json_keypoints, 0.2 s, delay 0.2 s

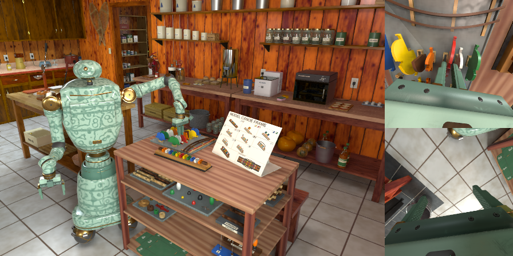R 372 -295 617, 0 0 -100, 0 100 0, 110. L 354 531 879, -1 0 -100, 38 -92 -1, 15. Base. Camera 2040 -100 1569, -87 37 -34, 39 92 0
{"right": {"points": [371.9, -295.2, 737.4, 371.8, -360.3, 617.5, 371.8, -230.3, 617.4]}, "left": {"points": [354.5, 530.5, 999.5, 360.3, 514.9, 879.4, 347.1, 546.9, 879.6]}, "base": [0.0, 0.0, 0.000]}

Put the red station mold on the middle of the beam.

{"right": {"points": [371.8, -295.2, 737.4, 371.7, -360.3, 617.4, 371.8, -230.3, 617.3]}, "left": {"points": [354.1, 530.3, 988.7, 359.9, 514.7, 868.6, 346.8, 546.7, 868.8]}, "base": [0.0, -0.1, 0.000]}
